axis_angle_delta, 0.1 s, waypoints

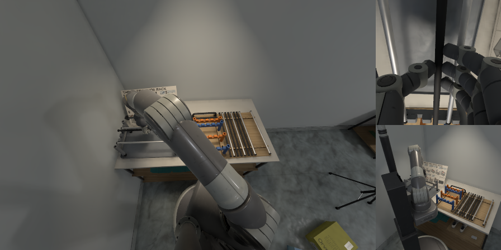R 311 624 171, 0 0 -100, 90 44 0, 7, tips 0 -16 176, 30 15 178, 0 15 178, -30 15 177. Base. Head 24 57. Camera 4 186 912, 50 22 -83, 41 -91 0

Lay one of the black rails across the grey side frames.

position: -0.2 -0.1 -2.8; rotation: 0.45 -0.05 0.89 0.6; gripper: 0.0; thumb: 0.0 1.3 -0.5; index: 0.0 -0.6 -0.2; middle: 0.0 -0.6 -0.2; ring: 0.0 -0.6 -0.2
head: -0.7 -0.1
